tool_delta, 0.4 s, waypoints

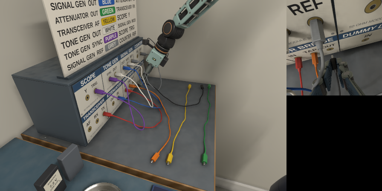R -15 370 767, -46 87 19, 35 -2 94, 14. Camera 440, -1 51 86, 100 3 0

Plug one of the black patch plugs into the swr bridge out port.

R509498503501500499486
